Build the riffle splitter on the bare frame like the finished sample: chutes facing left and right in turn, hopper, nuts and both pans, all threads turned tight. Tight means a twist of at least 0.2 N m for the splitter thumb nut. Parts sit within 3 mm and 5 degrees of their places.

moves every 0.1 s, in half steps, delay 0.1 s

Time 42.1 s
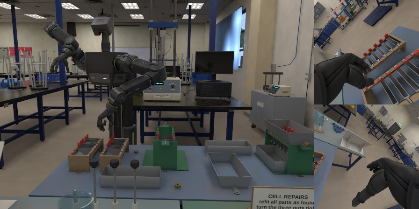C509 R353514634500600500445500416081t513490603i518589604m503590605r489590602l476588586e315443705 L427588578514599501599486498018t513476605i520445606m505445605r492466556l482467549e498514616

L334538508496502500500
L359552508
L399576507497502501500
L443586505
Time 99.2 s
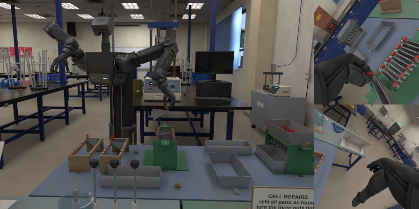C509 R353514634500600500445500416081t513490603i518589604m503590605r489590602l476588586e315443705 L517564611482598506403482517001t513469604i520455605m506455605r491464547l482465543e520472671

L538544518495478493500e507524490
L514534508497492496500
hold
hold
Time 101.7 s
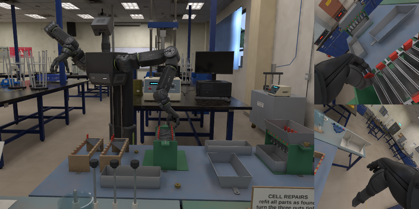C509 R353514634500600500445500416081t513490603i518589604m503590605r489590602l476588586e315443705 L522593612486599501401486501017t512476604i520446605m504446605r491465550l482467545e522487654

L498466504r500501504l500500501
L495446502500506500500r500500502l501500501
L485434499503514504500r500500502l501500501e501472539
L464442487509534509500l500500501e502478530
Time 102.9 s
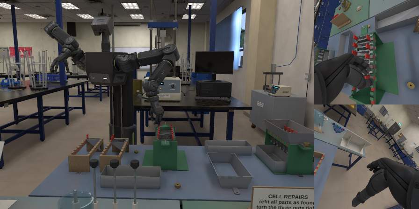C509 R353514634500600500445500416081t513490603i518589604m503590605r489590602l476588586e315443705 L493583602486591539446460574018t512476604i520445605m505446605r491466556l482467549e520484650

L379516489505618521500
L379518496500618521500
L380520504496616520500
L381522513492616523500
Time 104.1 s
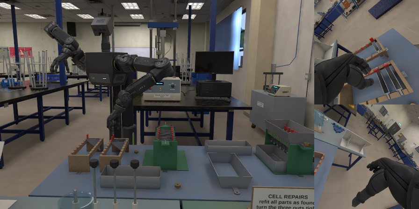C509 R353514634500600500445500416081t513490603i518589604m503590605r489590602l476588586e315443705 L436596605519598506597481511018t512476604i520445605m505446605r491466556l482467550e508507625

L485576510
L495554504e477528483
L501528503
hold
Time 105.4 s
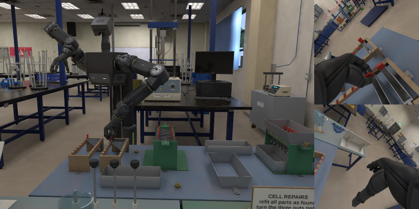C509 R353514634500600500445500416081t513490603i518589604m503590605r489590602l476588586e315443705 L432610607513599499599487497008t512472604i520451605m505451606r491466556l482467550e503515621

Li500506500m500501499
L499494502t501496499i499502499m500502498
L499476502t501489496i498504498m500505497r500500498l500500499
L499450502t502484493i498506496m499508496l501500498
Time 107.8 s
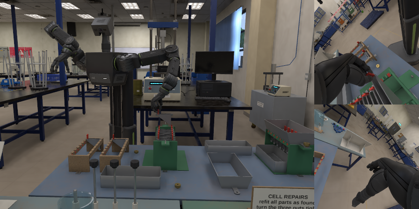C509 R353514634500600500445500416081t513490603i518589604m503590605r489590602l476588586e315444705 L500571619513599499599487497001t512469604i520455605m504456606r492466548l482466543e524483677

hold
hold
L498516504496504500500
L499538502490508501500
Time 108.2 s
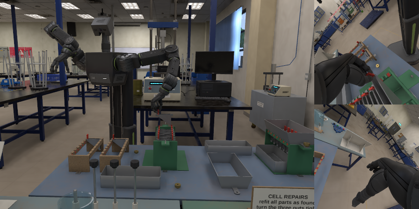C509 R353514634500600500445500416081t513490603i518589604m503590605r489590602l476588586e315444705 L500571619514599499599486497001t512469604i520455605m504456606r492466548l482466543e524483677

L504566497489512503500
L509580491492512502500
L509580491
L508566493498502499500
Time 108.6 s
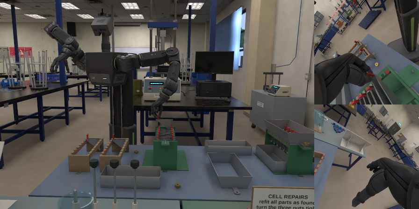C509 R353514634500600500445500416081t513490603i518589604m503590605r489590602l476588586e315444705 L501581619512599494599488492001t512469604i520455605m504456606r492466548l482466543e525489674

L505550498
L504536502500496500500t501487495i498507497m500506497r500499499l500499500
L500522504500496500500t500495499i499502499m500502499r500499500
Lt500501500i500499500m500499500r500501500l500501500
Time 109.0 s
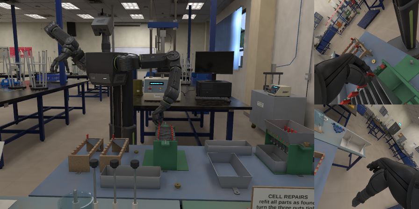C509 R353514634500600500445500416081t513490603i518589604m503590605r489590602l476588586e315444705 L502591617512599493599488491001t512469604i520455605m504456606r492465548l482466543e525494669

L498504504t500501500i500499500r500501500l500501500
L499500502498498499500t500501500i500498500m500498500
Lt500502500i500498500m500497500
Lt500505500i500493500m500493500r500500501l500500501
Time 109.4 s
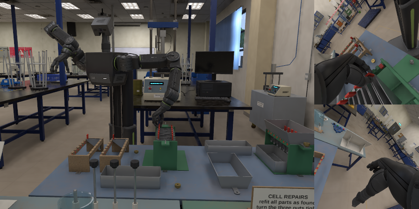C509 R353514634500600500445500416081t513490603i518589604m503590605r489590602l476588586e315444705 L502593617512599493599488493005t512472605i520453605m504454606r492466548l481466543e525495668

L500498504500500500500t501506500i500493500m500492500r500500503
Lt501503500r500500506l501501504
Lm501497500
L499498502
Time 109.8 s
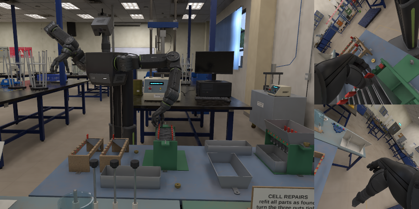C509 R353514634500600500445500416081t513490603i518589604m503590605r489590602l476588586e315444705 L502592617512599493599487493018t512477605i520446605m504446606r492466551l481467545e525495669

L499486502r500500502l500500501
L499466502r500500502l500500501
L488446501l500500501
L472436496l500500501
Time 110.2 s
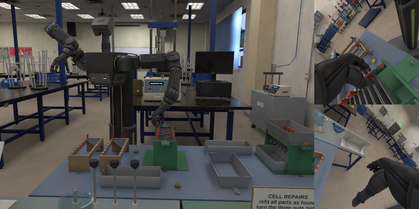C509 R353514634500600500445500416081t513490603i518589604m503590605r489590602l476588586e315444705 L502591617512599493599488493018t513476605i520446605m505445606r492466555l482467548e525494669

L435446490l500500501
L393468479503498499500l500500501
L354490471l501500501
L332502471
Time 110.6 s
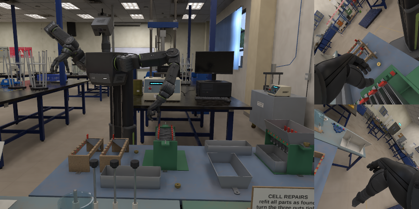C509 R353514635500600500445500416081t513490603i518589604m503590605r489590602l476588586e315443705 L493582615513599494599487494018t513476605i520446605m505445606r492466555l482467549e525489669

L323506475502498501500
L321510483
L320512489502498501500
L318516495
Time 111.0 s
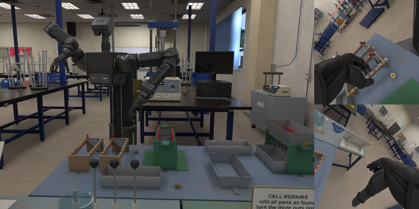C509 R353514634500600500445500416081t513490603i518589604m503590605r489590602l476588586e315443705 L465583610514599496599486494018t513476605i520446605m505445606r492466555l483467549e521490650

L319518503
L320524510501498503500
L322528518502498501500
L323534525e383594389
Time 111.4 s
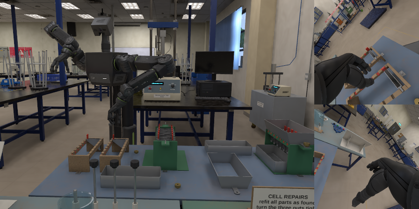C509 R353514634500600500445500416081t513490603i518589604m503590605r489590602l476588586e315443705 L435586609514599497599486495018t513476605i520446605m505445606r492466555l483467549e511502629

L327538534500498500500e370588400
L336542543500498500500
L364556542500498500500
L404578535500498500500
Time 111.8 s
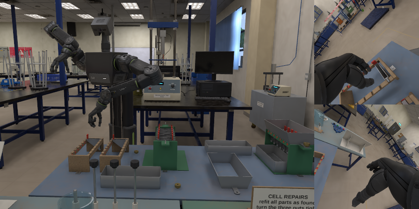C509 R353514634500600500445500416081t513490603i518589604m503590605r489590602l476588586e315443705 L405593614514599499599486496018t513476605i520446605m505445606r492466555l483467549e491518611

L446590523
L477582513
L494560506
hold
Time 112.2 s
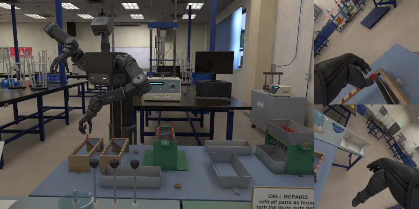C509 R352514634500600500445500416081t513490603i518589604m503590605r489590602l476588586e315443705 L392606619515599500599485496018t513476605i520446605m505445606r492466555l483467550e477530608

hold
hold
hold
L500500500t500496500i500503500m500504500
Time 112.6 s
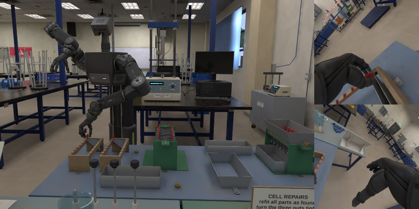C509 R353514634500600500445500416081t513490603i518589604m503590605r489590602l476588586e315443705 L392610619514599499599486496018t513476605i520446605m505445606r492466555l483467550e476532609

L500502500499500502500t500493500i500506500m500506500
Lm500506500
Lt500494500i500506500m500506500
Lt500494500i500506500m500506500
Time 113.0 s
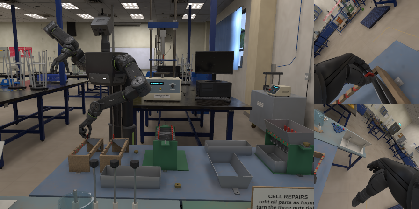C509 R353514634500600500445500416081t513490603i518589604m503590605r489590602l476588586e315443705 L392610618514599499599486496007t513471605i520451606m505451606r492466555l483467550e476532609

Lt500494499i500506499m500506499
Lt500494498i499503499m500503498
L501496503t501487495i498504498m499504497r500500498l500500499
L501478503t502481493i498507497m499507496l500500498
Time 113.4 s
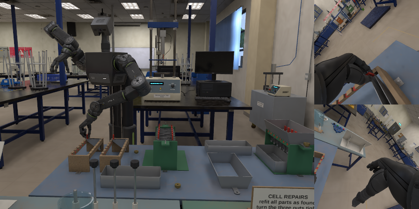C509 R353514634500600500445500416081t513490603i518589604m503590605r489590602l476588586e315443705 L392610618514599499599486496003t513469605i520454606m506454606r492466555l483467549e476532609

L501450503t502482492i498508496r500500497
L499404502i498509496m500509495l501500498
L502366501500498500500t502482493r500500498l501500498
L511348492501488498500m499509496r500500498
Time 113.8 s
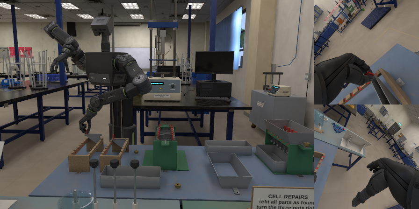C509 R353514634500600500445500416081t513490603i518589604m503590605r489590602l476588586e315443705 L392600618513599499599487497001t513468604i520454605m506454605r492466552l483467547e478529608

L528354478505472496500r500500498l500500498
L558386452509444491500e561428513
L588418429512416486500r500500498l500500498
L613444418515396485500
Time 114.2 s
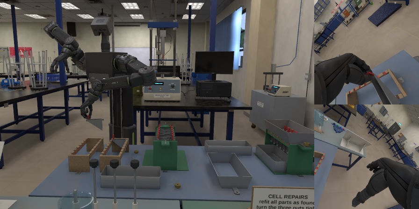C509 R353514634500600500445500416081t513490603i518589604m503590605r489590602l476588586e315443705 L398578613516599505597484516001t513468605i520454605m505454606r492466550l483467545e486517608

L629456417514384483500
L641462428513380484500r500499498l500499499
L648466441510378485500
L657470457508378486500
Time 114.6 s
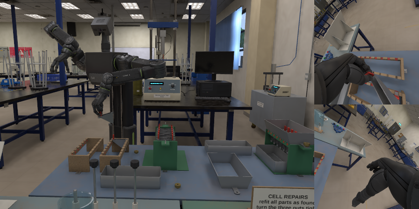C509 R353514634500600500445500416081t513490603i518589604m503590605r489590602l476588586e315443705 L420570600514596524565473571001t513468605i520454605m505454606r492466548l482467543e500508617

L663472472505378487500
L671474490503380486500r499499499l500499500
L677478504500380487500e562448608
L679482522498384487500e550440613
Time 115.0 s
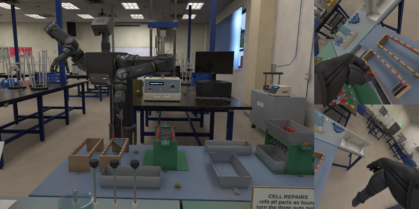C509 R353514634500600500445500416081t513490603i518589604m503590605r489590602l476588586e315443705 L447566596500594533502467594001t513468605i520454605m505454606r492465547l482466543e514498632

L678486537496386486500e536418610
L677488550493392487500e520398611
L674490560491398486500e507402606
L670492569490404485500
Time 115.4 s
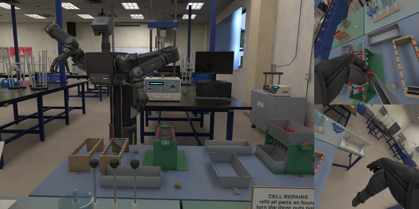C509 R353514634500600500445500416081t513490603i518589604m503590605r489590602l476588586e315443705 L477564601486596526442471576001t513468605i520454605m505454606r491465547l482465543e521485652

L668494577490408485500
L665496582489410487500
L661500585489414487500e489466596
L642510579491424488500e493486576
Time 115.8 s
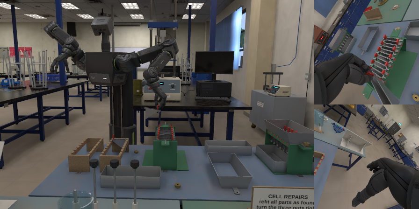C509 R353514634500600500445500416081t513490603i518589604m503590605r489590602l476588586e315443705 L505563613483598511409480537001t513468605i520454605m505454606r491465547l482465543e521473670

L618522568492438489500
L577536546495460493500
L541546525
L515536510499492497500
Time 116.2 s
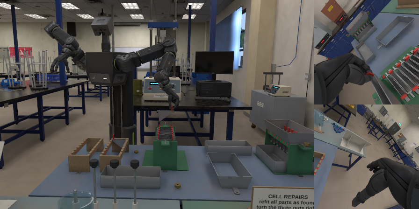C509 R353514635500600500445500416081t513490603i518589604m503590605r489590602l476588586e315443705 L523567623485599501401485505001t513468605i520454605m505454606r491465547l482465543e520472681

hold
hold
hold
hold
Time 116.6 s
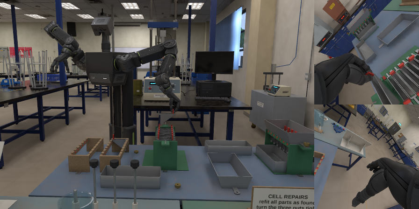C509 R353514634500600500445500416081t513490603i518589604m503590605r489590602l476588586e315443705 L524571624486599500401486503001t513468605i520454605m505454606r491465547l482465543e521474679

hold
L500518500500502500500
L499540497500504500500
L495568493501502498500
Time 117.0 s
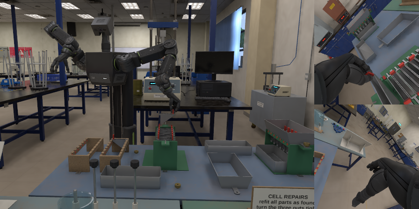C509 R353514634500600500445500416081t513490603i518589604m503590605r489590602l476588586e315443705 L524573624486599501401486504001t513468605i520454605m505454606r491465547l482465543e521474679

L490582490499498497500
L487580491
L488568493498500499500
L491550500
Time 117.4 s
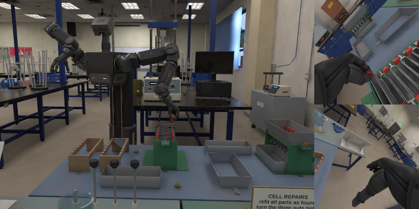C509 R353514634500600500445500416081t513490603i518589604m503590605r489590602l476588586e315443705 L523586622487599501401487503001t513468605i520454605m505454606r491465547l482465543e523482670

L495536502500504500500t500486495i499506498m500506497r500499500
L498522504t500495499i500502500m500502499r500499500
L501512503500504500500t500501500i500499500m500499500r500501500
Lt500501500i500499500r500501500
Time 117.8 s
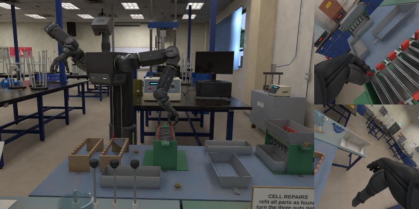C509 R353514634500600500445500416081t513490603i518589604m503590605r489590602l476588586e315443705 L522592621487599501401487505003t512469605i520453606m505453606r491464547l482465543e524486664

Lt500501500i500498500m500498500
L498498504t500502500i500497500m500498500
Lt500505500i500494500m500494500r500500501l500500501
Lt500506499m500493499l500501503
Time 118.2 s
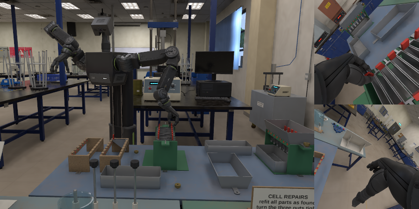C509 R353514634500600500445500416081t513490603i518589604m503590605r489590602l476588586e315443705 L522593621487599501401487506008t512471605i520451606m505451606r492465547l482465543e524486664

Lr500501505
Li500498500m500498500r500501504l500501504
L499496502t500501500
L499478502r500500502l501501503
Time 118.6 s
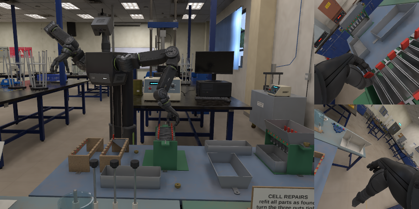C509 R353514634500600500445500416081t513490603i518589604m503590605r489590602l476588586e315443705 L522593621487599501401487506018t512476604i520446606m505445605r492466552l482467547e524486664

L497456501e499482531
L489438499503508504500r500500502
L475434491506520506500r500500502l500500501
L445452475512546511500
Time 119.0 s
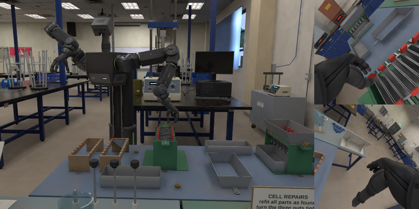C509 R353514634500600500445500416081t513490603i518589604m503590605r489590602l476588586e315444705 L521586621486599502401486508018t512477605i520445606m505445605r492466554l482467549e524484668

L415476456520570518500
L388496446524592522500
L376504444525604525500
L370506450522612523500e494520435
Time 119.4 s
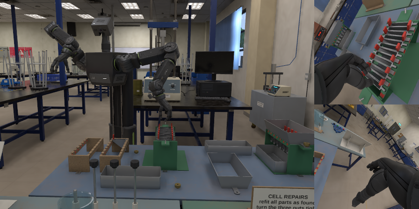C509 R353514634500600500445500416081t513490603i518589604m503590605r489590602l476588586e315444705 L507581614481596521414474545018t512477605i520445606m505445605r492466555l482467550e522480664

L369508457520614522500e493528433
L369510466515614522500e490534431
L370512475511614522500e485536431
L373514484506616522500e483538434
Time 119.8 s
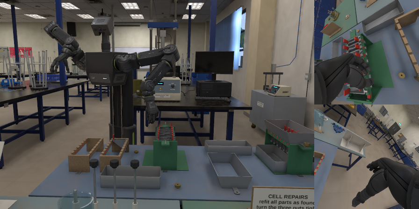C509 R353514634500600500445500416081t513490603i518589604m503590605r489590602l476588586e315443705 L485583607491590542463458583018t512477605i520445606m505445605r492466555l482467550e521484652

L375516492503616520500e481542435
L379520501499616520500e480544439
L382522512496616520500
L387524521490616522500
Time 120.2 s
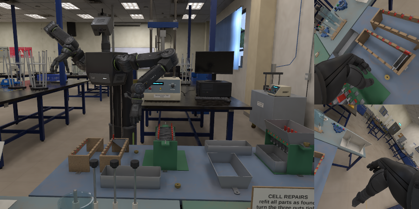C509 R353514634500600500445500416081t513490603i518589604m503590605r489590602l476588586e315443705 L465586605511589544528455585018t512477605i520445606m505445605r492466555l482467550e518491641

L391524530488616523500
L395526539484614525500
L400528546481612526500
L408534553479606527500
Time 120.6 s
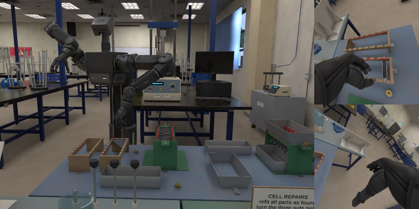C509 R353514634500600500445500416081t513490603i518589604m503590605r489590602l476588586e315443705 L447591609523594525581468549018t512477605i520445606m505445605r492466555l482467550e514498632

L420540555477596526500
L442560544481572522500
L463578530487546516500
L482580517493524508500
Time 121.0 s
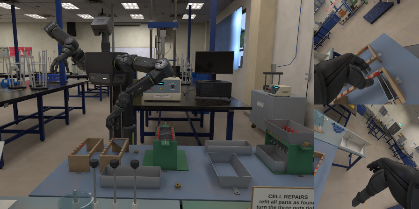C509 R353514634500600500445500416081t513490603i518589604m503590605r489590602l476588586e315443705 L434599616516599502599484503018t512477605i520445606m505445605r492466555l482467550e509507626

L494566511
L499540506
hold
hold
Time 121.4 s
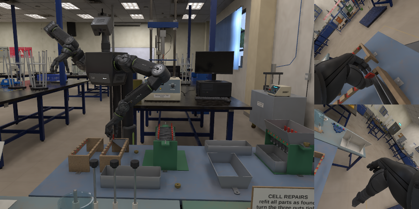C509 R353514634500600500445500416081t513490603i518589604m503590605r489590602l476588586e315443705 L432610617514599499599486496018t512477605i520445606m505445605r492466555l482467550e505514622

hold
hold
hold
L500500500t500495500i500506500m500505500
L500500500501500503500
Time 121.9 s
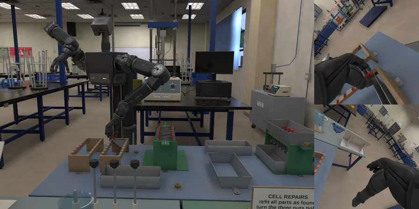C509 R353514634500600500445500416081t513490603i518589604m503590605r489590602l476588586e315443705 L432610617514599499599486496018t512476605i520446606m505446605r492466555l482467550e504515622

Lt500495500i500507500m500506500
Lt500495500i500507500m500506500
Lt500495500i500507500m500506500
Lt500495500m500506500
